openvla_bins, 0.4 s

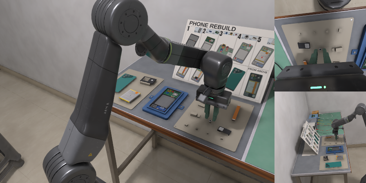R 281 94 840, 11 80 59, -81 -27 52, 18. Base. Camera 602, -6 -82 -57

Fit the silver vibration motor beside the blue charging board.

129 135 133 123 124 134 42 128 128 128
